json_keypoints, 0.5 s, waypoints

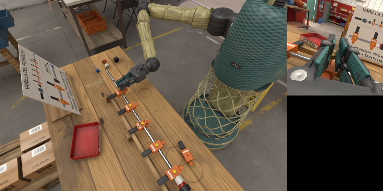R 739 -344 136, 100 -1 0, -1 -100 -1, 11. Base. Camera 983 157 734, -38 -48 -79, -75 66 -4
{"arm": {"points": [618.8, -342.2, 135.7, 739.0, -328.0, 135.8, 738.6, -359.1, 135.5]}, "base": [0.0, 0.0, 0.000]}

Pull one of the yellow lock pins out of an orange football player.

{"arm": {"points": [608.5, -340.2, 182.9, 727.0, -331.5, 163.2, 726.7, -351.5, 163.1]}}
